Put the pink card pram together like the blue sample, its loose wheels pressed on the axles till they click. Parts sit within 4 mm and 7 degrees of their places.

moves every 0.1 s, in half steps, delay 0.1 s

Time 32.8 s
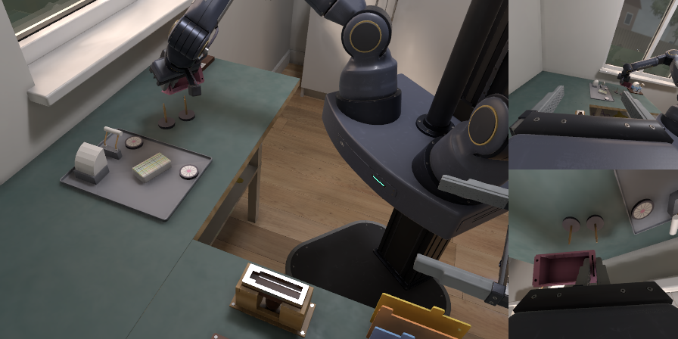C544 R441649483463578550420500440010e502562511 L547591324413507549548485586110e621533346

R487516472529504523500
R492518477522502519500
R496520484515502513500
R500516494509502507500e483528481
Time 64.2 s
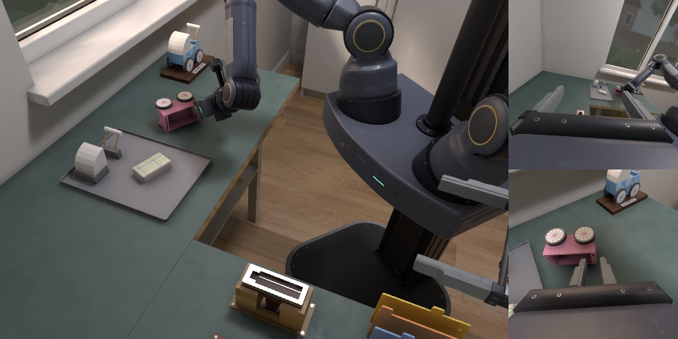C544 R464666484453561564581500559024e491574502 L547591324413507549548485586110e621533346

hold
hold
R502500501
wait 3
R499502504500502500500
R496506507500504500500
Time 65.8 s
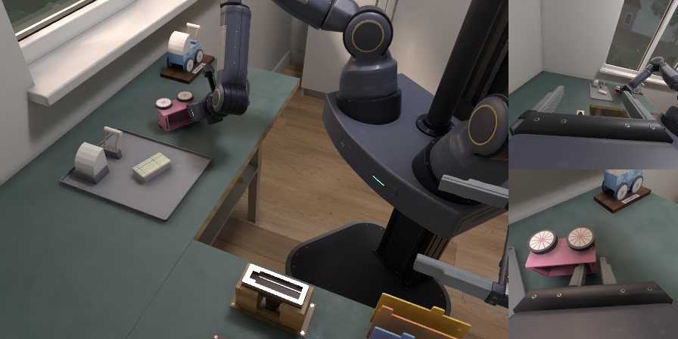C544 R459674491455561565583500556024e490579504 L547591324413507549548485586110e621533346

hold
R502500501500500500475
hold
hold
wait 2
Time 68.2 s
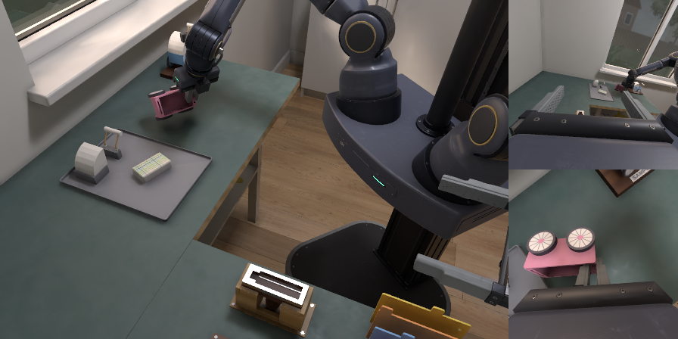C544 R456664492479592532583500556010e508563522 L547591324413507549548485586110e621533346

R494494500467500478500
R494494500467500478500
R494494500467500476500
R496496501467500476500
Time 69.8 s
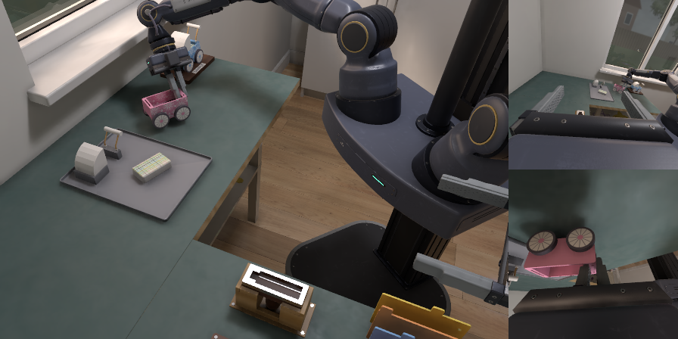C544 R450665493534579449583500555010e505598536 L547591324413507549548485586110e621533346

R502502501
hold
hold
hold
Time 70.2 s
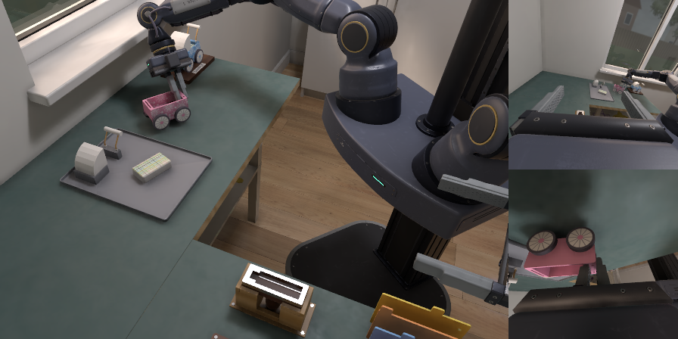C544 R450666493534579449584500555010e505598536 L547591324413507549548485586110e621533346

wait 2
R502502499
R502504499
R502508499498500501500
R502510499
R502510501
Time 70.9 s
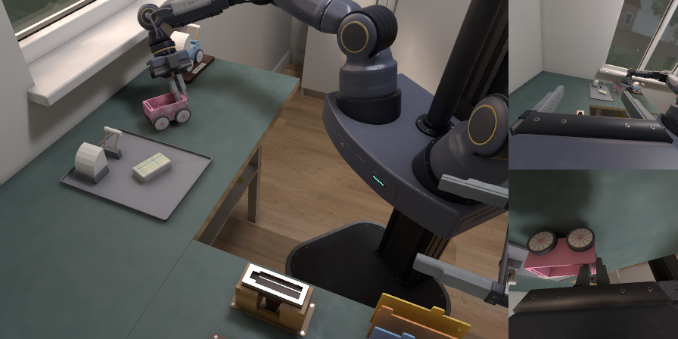C544 R450667493533579449584500555010e505599536 L547591324413507549548485586110e621533346

R502506501500500500515
hold
hold
hold
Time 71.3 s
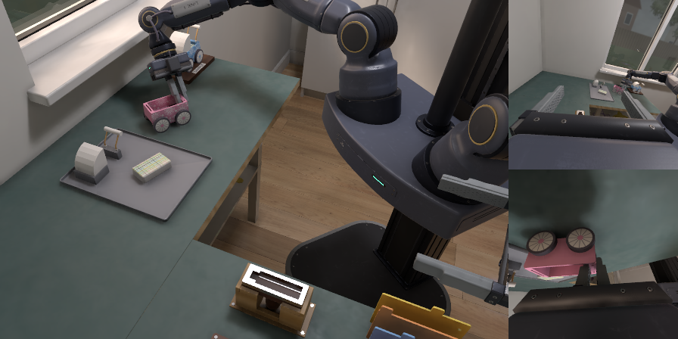C544 R450669493533579449584500555012e505600536 L547591324413507549548485586110e621533346

hold
hold
hold
hold
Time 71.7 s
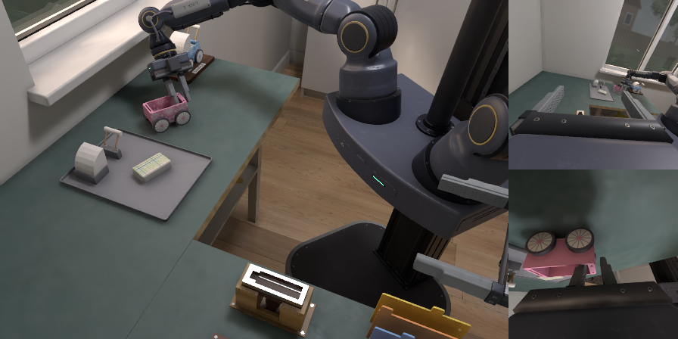C544 R450669493533579449584500555025e505600536 L547591324413507549548485586110e621533346

R499494502
R496486507
R492474514
R488464522
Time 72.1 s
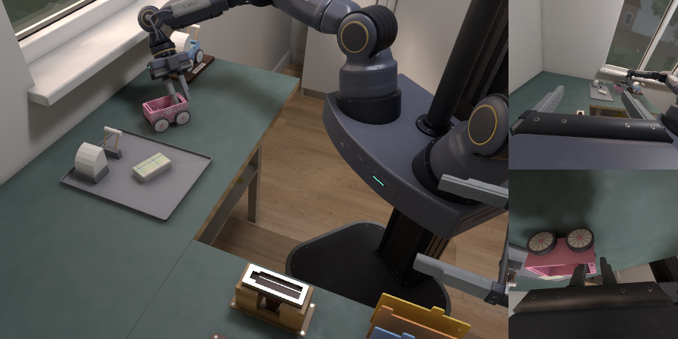C544 R450668493533579449584500555025e505600536 L547591324413507549548485586110e621533346

R485458523
R484458520501496502531
R488466507505488504500
R491474493509482507500
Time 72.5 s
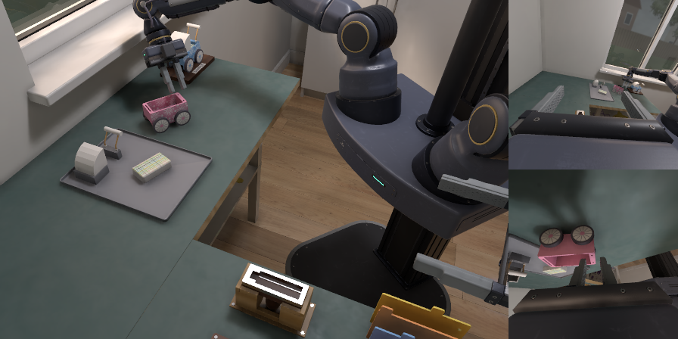C544 R446660498533579449583501556025e503597534 L547591324413507549548485586110e621533346

R496482476512474510500
R501488467515468514500
R501492461515464514500
R498492462514464516500
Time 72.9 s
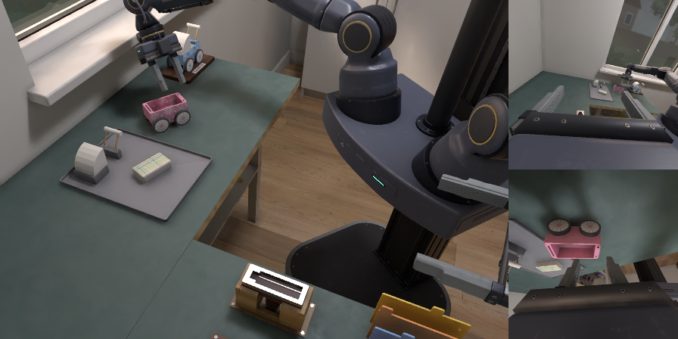C544 R445656494536585462572501569056e500592529 L547591324413507549548485586110e621533346

R498494462512466516500
R499494460512466518500
R497496460510466517500
R496496462507466519500
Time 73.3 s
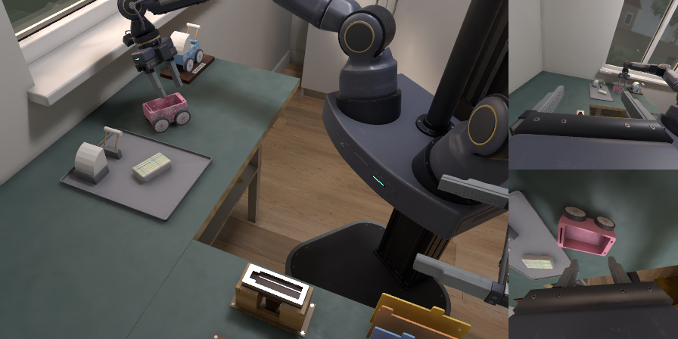C544 R444655486533592479552501585056e497587524 L547591324413507549548485586110e621533346

R497496460507464519500
R497496460507464521500
R495498457505464520500e494492486
R495498457503466519500e493498488
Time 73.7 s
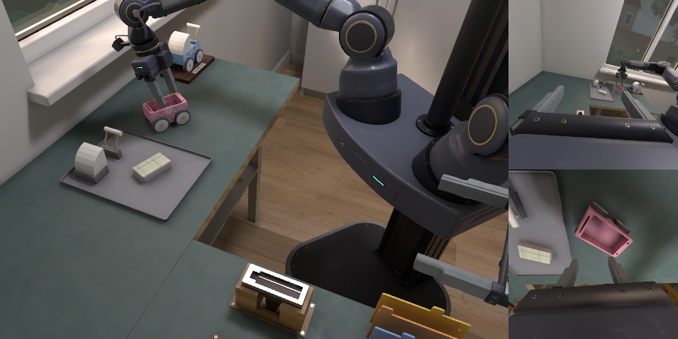C544 R443655478524597492529500596056e496584520 L547591324413507549548485586110e621533346

R493500457503466519500e496494486
R495502457500466521500
R495502457499466520500
R495504457499466520500
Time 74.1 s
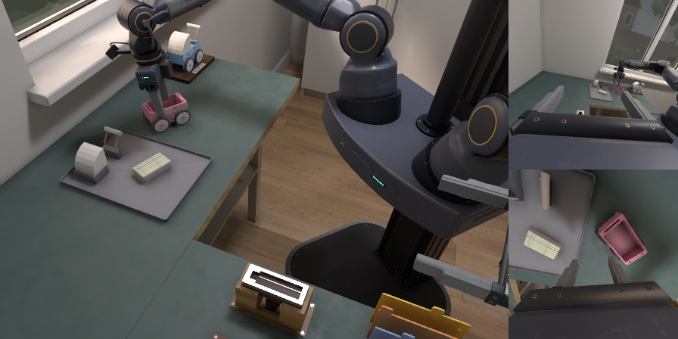C544 R441655468511599499503501600056e495582517 L547591324413507549548485586110e621533346

R493506457499466520500
R494508455497464520500
R494510455495466519500
R494514455493466519500
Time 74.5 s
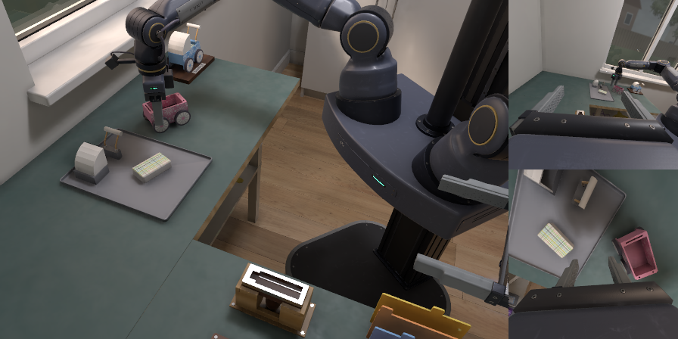C544 R439657459497600499478500598056e494582516 L547591324413507549548485586110e621533346

R494514453493466519500
R496514453491466518500
R497516451489466518500
R496516453489466518500e495528505
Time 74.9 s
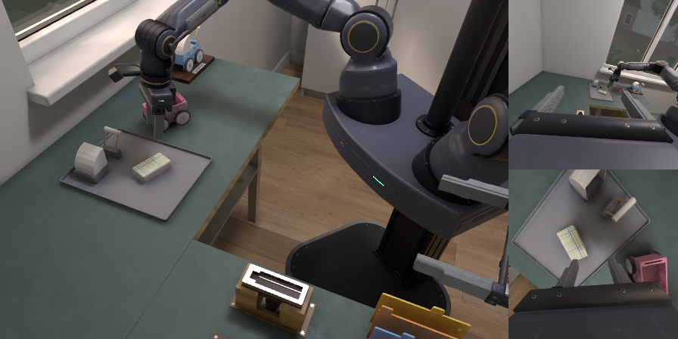C544 R438660449484598491454500589056e493584515 L547591324413507549548485586110e621533346

R497518451487466517500
R496518453487466515500
R498520462488472513500
R499522473491480510500
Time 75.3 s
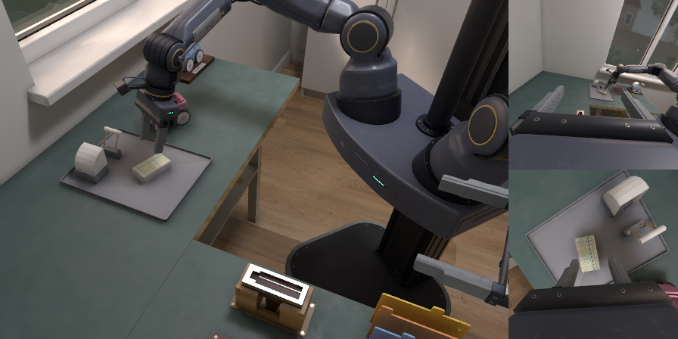C544 R436664439477595478434501575056e492590515 L547591324413507549548485586110e621533346

R500518485495490505500
R502512494498496501500
R501506498
R502502501
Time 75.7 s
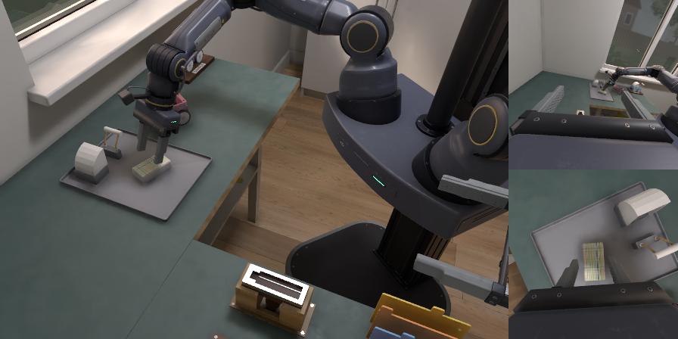C544 R436668435475593472427500568056e491594516 L547591324413507549548485586110e621533346

hold
hold
hold
R501504502
R501512502500502500500
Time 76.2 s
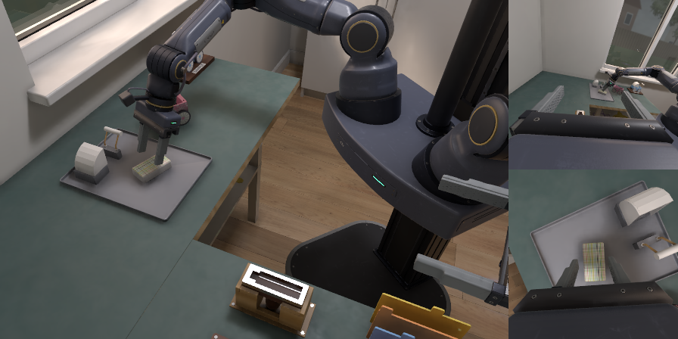C544 R436669435475593472427501568056e491594516 L547591324413507549548485586110e621533346

R503524503
R504530501499502502500
R502526501499502502500
R502518501
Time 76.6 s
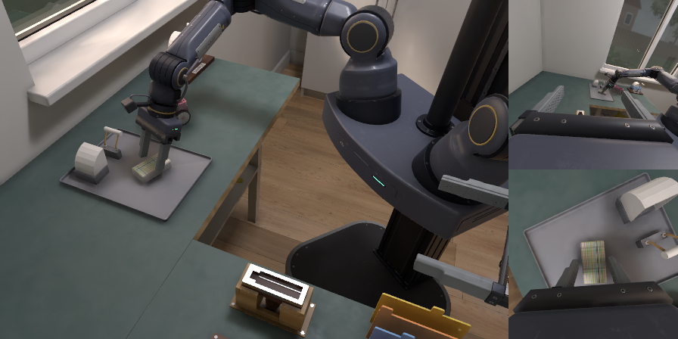C544 R436674435474592472428500569056e491596515 L547591324413507549548485586110e621533346

hold
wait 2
R502498501500500500497
hold
hold
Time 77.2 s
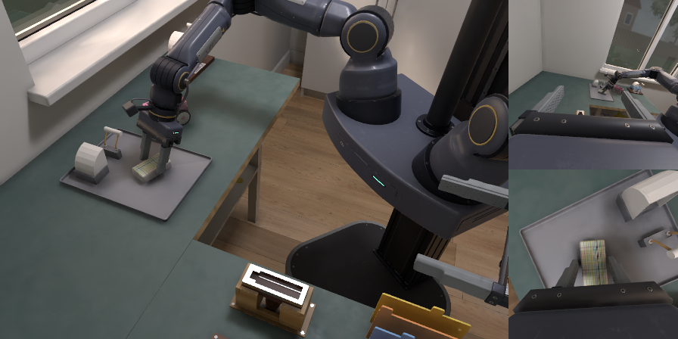C544 R436675435474592472428500569056e490597515 L547591324413507549548485586110e621533346

R501500502500500500497
hold
R502498501500500500497
R500498500
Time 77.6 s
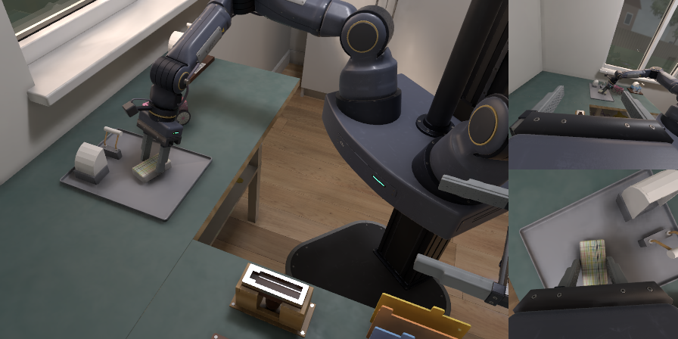C544 R436675435474592472428500569050e490597515 L547591324413507549548485586110e621533346

R500498500500500500497
hold
hold
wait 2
R502492501
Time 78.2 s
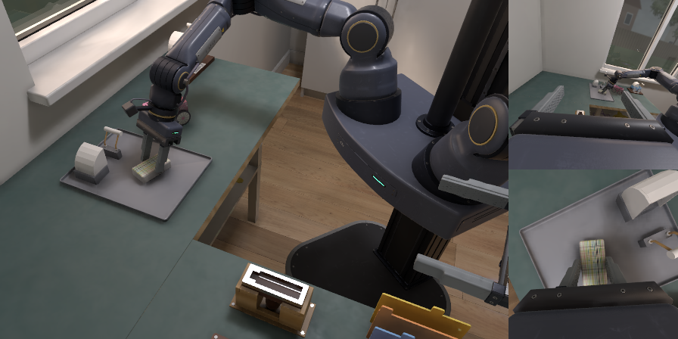C544 R436675435474593472428500569047e490597515 L547591324413507549548485586110e621533346

R502484501
R502470501e503488503
R501462502e505486505
R502456509e507482510
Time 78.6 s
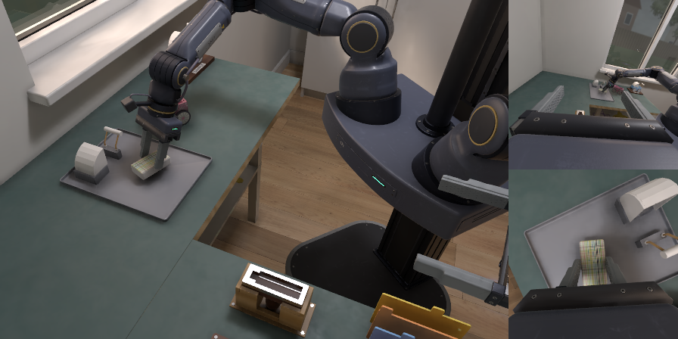C544 R436671435474592472428500569047e491596515 L547591324413507549548485586110e621533346

R503454519500502500500
R506450547500506500500
R508446577500508500500
R508446598500510500500
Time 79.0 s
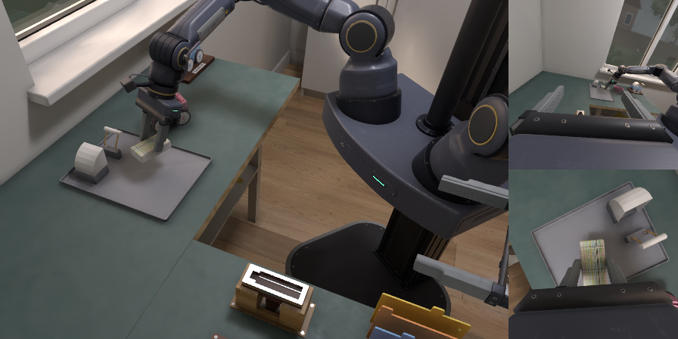C544 R437661442473592473430500571047e494590519 L547591324413507549548485586110e621533346

R510452607500512500500
R511462611500514500500e563474565
R509476610500512500500
R508492614500512500500
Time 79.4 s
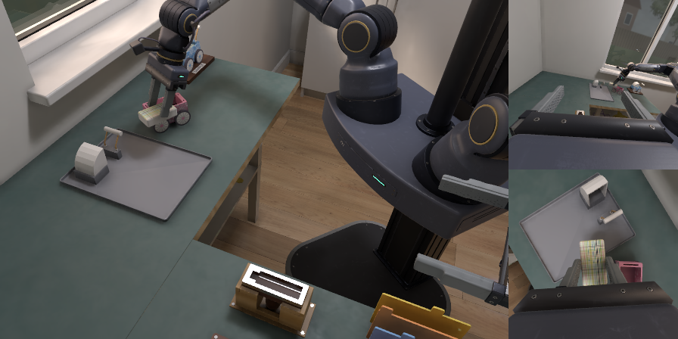C544 R439652464470592476437500577047e506582533 L547591324413507549548485586110e621533346

R510506615500514500500
R510518600501512498500
R508526577501508498500
R504524545500504500500
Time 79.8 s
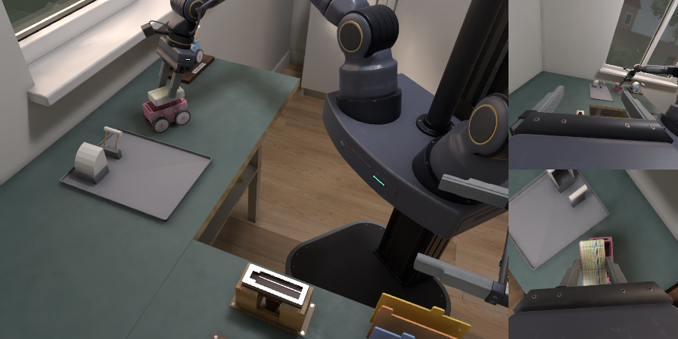C544 R441654485469593478443501582047e519580543 L547591324413507549548485586110e621533346

R503516519
R501508502502502501500
hold
R502500501
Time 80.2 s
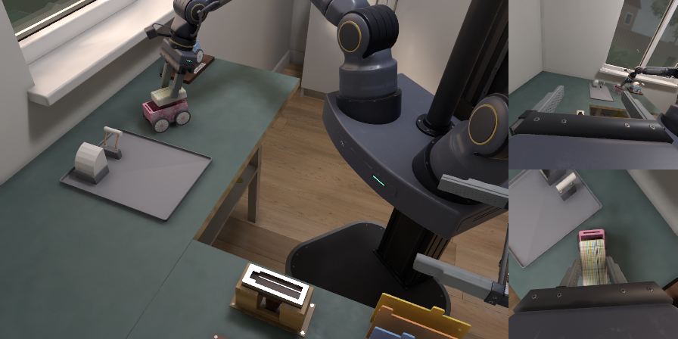C544 R441658489469593479445500583047e521582545 L547591324413507549548485586110e621533346

hold
hold
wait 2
R499498498
R497498495
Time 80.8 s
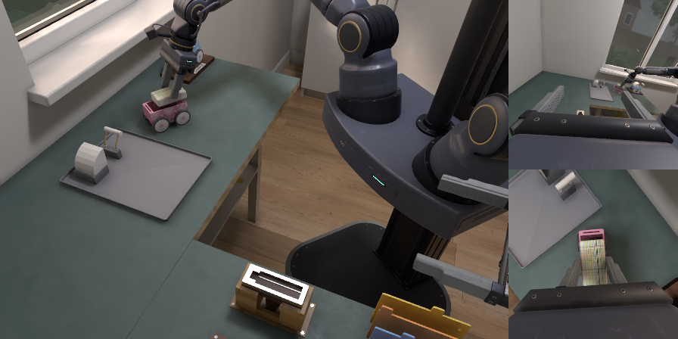C544 R441658490469593479445500583047e521582545 L547591324413507549548485586110e621533346

R491500493
R490502493
R491502493
R493500494498500501500
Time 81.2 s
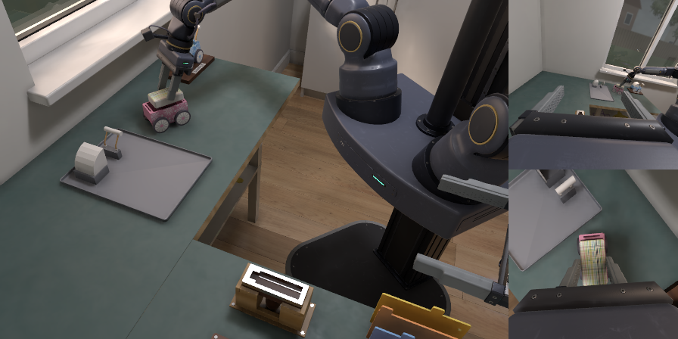C544 R439658488469593479445500583047e519583544 L547591324413507549548485586110e621533346

R497500497
R500504500
R502508501
R502512501
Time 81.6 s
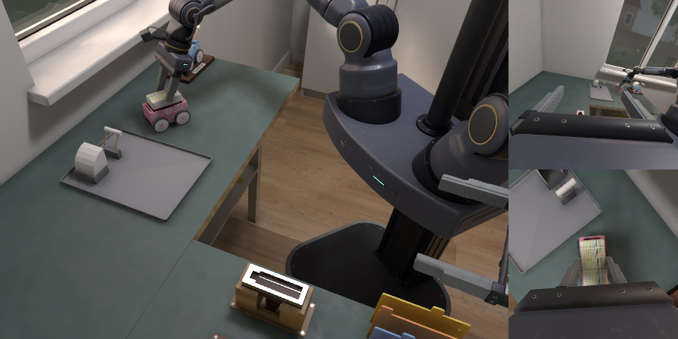C544 R438659487468592478445501583047e518584544 L547591324413507549548485586110e621533346

R502516501
R502514501e496514501
R502510501e498512501
R502506501500500500509e499508502
